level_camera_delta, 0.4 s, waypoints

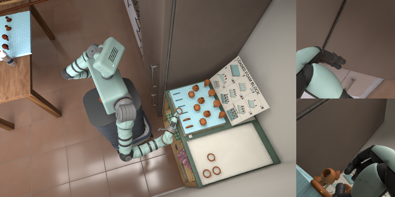R 167 1299 469, 42 49 76, 23 -87 43, 10, tips 15 23 91, 15 56 92, 6 36 62. L -376 1523 965, 3 94 33, -92 16 -35, 81, tips 13 10 103, 18 -89 104, 3 -90 105. Base. Camera 2216, -3 91 42, 100 3 0

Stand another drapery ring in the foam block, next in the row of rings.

R499521497504506498499t500500500i500500500m500501499 L500500500500500500500 B500500500
